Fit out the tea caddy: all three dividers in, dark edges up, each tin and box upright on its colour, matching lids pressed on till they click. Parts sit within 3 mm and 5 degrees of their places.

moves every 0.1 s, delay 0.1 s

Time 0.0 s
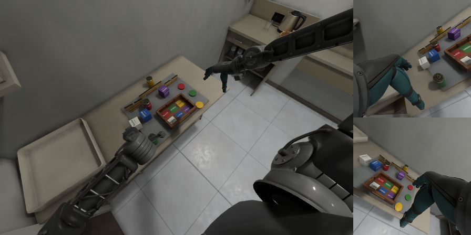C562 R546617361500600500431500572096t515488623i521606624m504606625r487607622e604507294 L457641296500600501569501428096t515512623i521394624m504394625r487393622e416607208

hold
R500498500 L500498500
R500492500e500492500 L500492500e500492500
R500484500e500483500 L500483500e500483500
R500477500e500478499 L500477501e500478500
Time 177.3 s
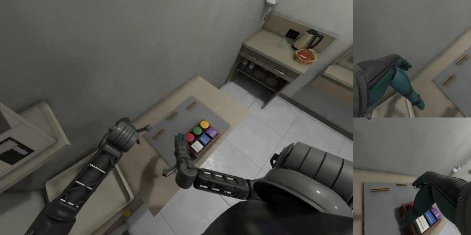C562 R502674299491596527500473596096t516488623i521603625m504606625r488607622e595644242 L448642309500600501555500416096t515512623i521394624m504394625r487393622e414605209

hold
hold
hold
hold
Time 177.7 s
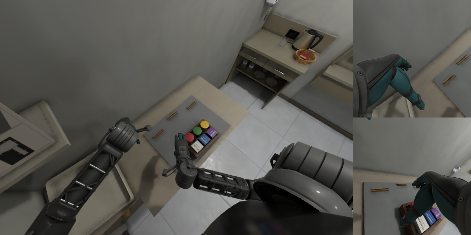C562 R502674299491596527500473596096t516488623i521604625m504606625r488607622e595644242 L448642309500600501555500416096t515512623i521394624m504394625r487393622e414605209

hold
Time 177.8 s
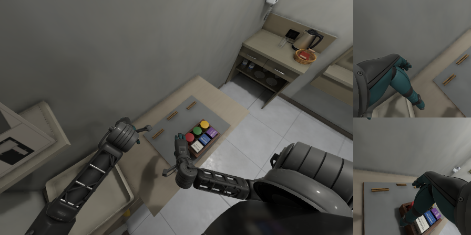C562 R502674299491596527500473596096t516488623i521604625m504606625r488607622e595644242 L448642309500600501555500416096t515512623i521394624m504394625r487393622e414605209

hold
hold
hold
hold
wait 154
done
